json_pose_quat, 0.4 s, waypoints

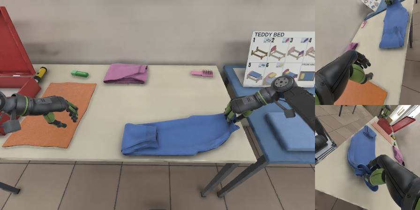R 497 -327 67, 0 9 -100, 2 100 9, 1, tips 18 41 123, 22 60 126, 2 54 125, -13 51 122, -27 53 109. L 432 329 150, 6 -6 -100, -69 72 -8, 22, tips 15 -28 124, 21 -65 126, 4 -66 125, -12 -66 122, -28 -68 109. Base. Head 0 48. Camera 101 0 611, 67 0 -74, 0 -100 0
{"right": {"position": [0.497, -0.327, 0.067], "rotation": [0.002, 0.009, 0.999, 0.044], "gripper": 0.001, "thumb": [0.018, 0.041, 0.123], "index": [0.022, 0.060, 0.126], "middle": [0.002, 0.054, 0.125], "ring": [-0.013, 0.051, 0.122], "little": [-0.027, 0.053, 0.109]}, "left": {"position": [0.432, 0.329, 0.150], "rotation": [0.014, -0.373, 0.927, -0.038], "gripper": 0.022, "thumb": [0.015, -0.028, 0.124], "index": [0.021, -0.065, 0.126], "middle": [0.004, -0.066, 0.125], "ring": [-0.012, -0.066, 0.122], "little": [-0.028, -0.068, 0.109]}, "base": [0.000, 0.000, 0.000], "head": [0.001, 0.837]}

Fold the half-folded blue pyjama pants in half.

{"right": {"position": [0.497, -0.294, 0.123], "rotation": [-0.002, 0.009, 1.000, -0.006], "gripper": 0.000, "thumb": [0.021, 0.079, 0.100], "index": [0.019, 0.034, 0.115], "middle": [0.004, 0.043, 0.119], "ring": [-0.013, 0.050, 0.122], "little": [-0.027, 0.052, 0.109]}}
